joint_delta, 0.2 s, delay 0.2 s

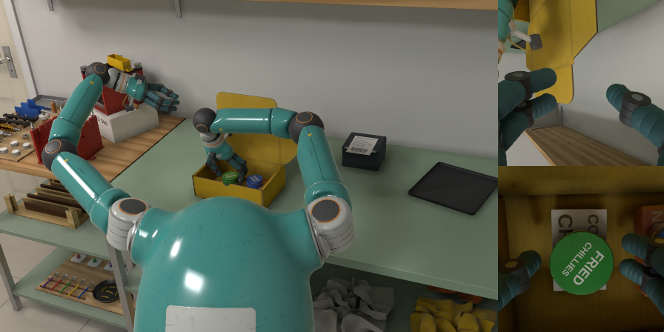R joints 137 25 -85 76 -91 94 9, 553 72 47, 30 -18 -94, -34 -94 8, 64, tips 0 -41 145, 12 40 147, -12 40 147. L joints 118 82 -57 66 -35 79 30, 620 240 271, 22 -86 -46, 98 20 9, 40, tips 0 29 145, 12 -27 146, -12 -28 146. Torso joints 329. Base. Camera -953 -219 942, 86 13 -49, 11 -99 -7

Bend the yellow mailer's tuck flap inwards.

R539536537515534533503501t500500500i500500500m500501500 L500500500501500500501503t500501500i500498500m500498500 B500500500
